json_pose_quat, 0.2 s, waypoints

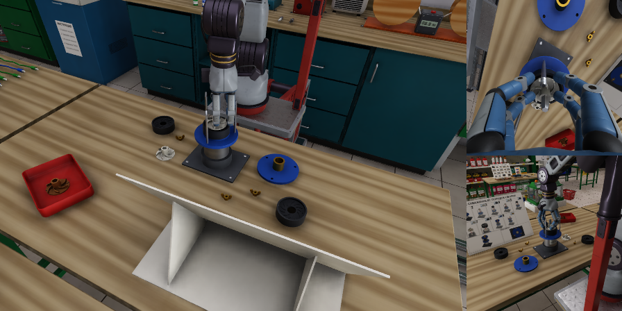R 660 75 164, 0 0 -100, 87 49 0, 29, tips 19 -22 147, 18 22 146, -18 23 147, -18 -24 147. Base. Camera 1255 375 611, -68 -30 -66, -43 90 3
{"arm": {"position": [0.660, 0.075, 0.164], "rotation": [0.000, -0.504, -0.863, 0.001], "gripper": 0.029, "thumb": [0.019, -0.022, 0.147], "index": [0.018, 0.022, 0.146], "middle": [-0.018, 0.023, 0.147], "ring": [-0.018, -0.024, 0.147]}, "base": [0.000, 0.000, 0.000]}

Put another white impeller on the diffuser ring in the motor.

{"arm": {"position": [0.660, 0.075, 0.184], "index": [0.018, 0.023, 0.146], "middle": [-0.018, 0.024, 0.147], "ring": [-0.018, -0.025, 0.147]}}
